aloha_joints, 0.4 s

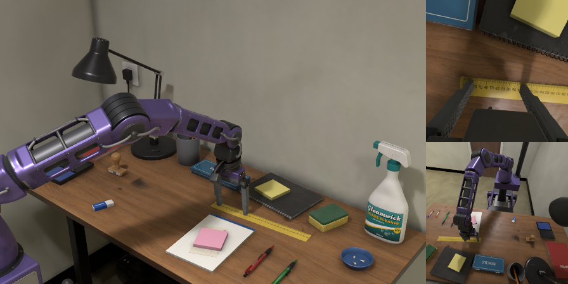R joints 29 65 26 61 -26 53 -9, 668 -179 15, 11 1 -99, 11 -99 0, 80. Torso joints 44. Camera -397 -1036 912, 67 59 -45, 65 -76 -2
[0.502, 1.133, 0.446, 1.066, -0.455, 0.927, -0.162, 1.00, 0.044]

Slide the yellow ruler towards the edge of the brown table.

[0.405, 1.046, 0.443, 1.274, -0.471, 0.858, -0.101, 1.00, 0.044]
